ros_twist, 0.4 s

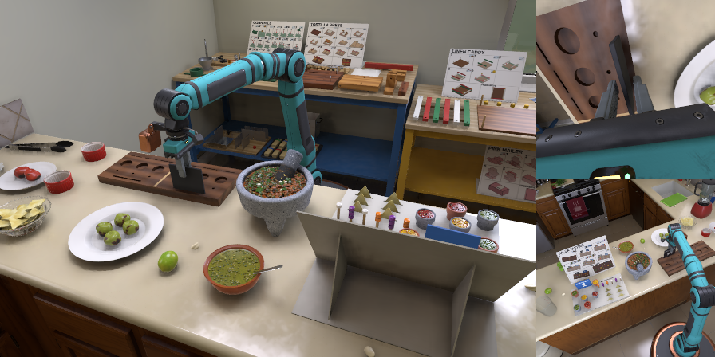R 727 43 107, 0 0 -100, 93 37 0, 24. Base. Camera 1301 983 738, -60 -59 -54, -68 73 -5

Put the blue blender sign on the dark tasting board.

twist: {linear: {x: -0.036, y: 0.113, z: 0.145}, angular: {x: 0.00, y: 0.00, z: -0.02}}
gripper: {position: 0.024}
cmd_vel: {linear: {x: 0.000, y: 0.000}, angular: {z: 0.000}}
